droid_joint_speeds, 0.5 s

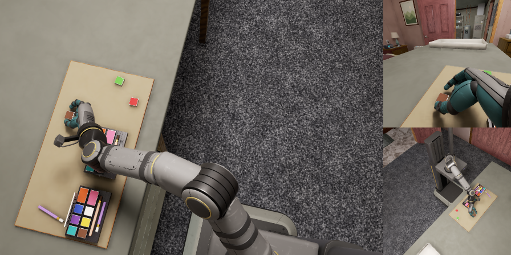R joints 47 47 34 88 69 -36 -13, 626 -287 30, 73 -2 -68, -3 -100 0, 19, tips 13 17 105, 13 61 105, 5 36 62. Torso joints 539. Base. Camera 241 -71 1048, 5 -24 -97, -97 -22 1

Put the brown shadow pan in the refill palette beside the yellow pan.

[-0.01, 0.02, -0.01, 0.00, -0.03, 0.00, 0.03, 0.92, -0.001, 0.010, 0.000, 0.000, -0.013, 0.000, 0.000, 0.000, 0.000, 0.000, 0.000, 0.000, 0.000]
